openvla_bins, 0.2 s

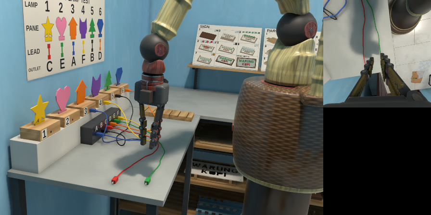R -39 98 942, -7 96 29, 92 17 -35, 22. Base. Camera 471, 6 -96 -27

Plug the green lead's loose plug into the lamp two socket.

128 157 117 130 112 125 43 128 128 128
